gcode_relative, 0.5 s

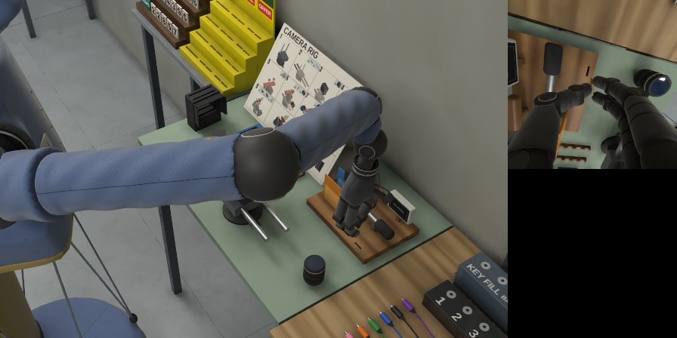R 853 -199 94, -6 -4 -100, -85 -52 7, 0, tips 0 -12 176, 15 9 178, -15 10 178. Base. Camera 406 -1204 1342, 14 70 -70, 98 -20 -1

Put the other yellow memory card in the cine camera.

G91 G1 X-78.3 Y56.4 Z69.1 A0.6 B-0.5 C24.5 S0.0
M100 (thumb) 0.0 3.8 -1.4
M100 (index) 0.0 -2.0 -0.5
M100 (middle) 0.0 -2.2 -0.9
